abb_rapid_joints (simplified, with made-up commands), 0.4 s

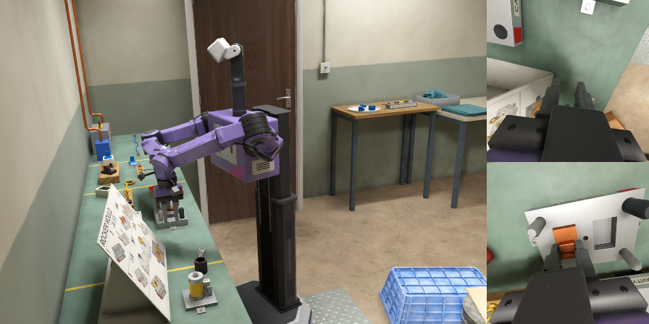R joints 78 22 96 106 -62 -115 -45, 423 -2 52, 0 0 -100, 24 97 0, 26. L joints 135 46 39 110 -44 -79 -36, 489 240 104, 0 0 -100, -97 24 0, 28. Torso joints 733. Base. Camera 933 1604 755, -46 -83 -31, -87 49 -4
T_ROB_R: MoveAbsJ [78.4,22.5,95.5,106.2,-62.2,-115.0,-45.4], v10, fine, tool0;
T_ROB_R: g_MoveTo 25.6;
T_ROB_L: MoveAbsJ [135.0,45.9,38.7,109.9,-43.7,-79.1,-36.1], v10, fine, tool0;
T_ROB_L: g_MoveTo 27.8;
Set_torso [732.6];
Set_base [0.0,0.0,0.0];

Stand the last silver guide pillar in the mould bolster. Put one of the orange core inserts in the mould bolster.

T_ROB_R: MoveAbsJ [77.0,22.7,94.9,106.1,-64.5,-113.6,-46.4], v30, fine, tool0;
T_ROB_R: g_MoveTo 41.6;
